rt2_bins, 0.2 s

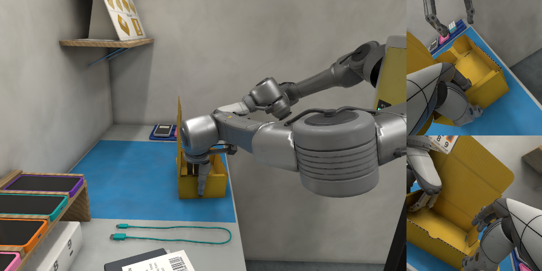R 574 -191 966, 27 2 -96, 96 9 27, 62, tips 13 14 134, 24 95 135, 6 88 135, -11 88 131. L 629 -11 878, 0 5 -100, -6 100 5, 4, tips 17 -39 134, 23 -59 135, 6 -59 135, -11 -58 131. Base. Camera 633 732 1316, -1 -94 -34, -100 0 3

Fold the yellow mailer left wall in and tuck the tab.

0 115 157 131 131 110 147 151 128 133 128 128 122 128 128 122 128 128 122 128 128 128 128 128 128 128 255 128 128 128 128 128 128 128 128 128 128 128 128 128 128 128
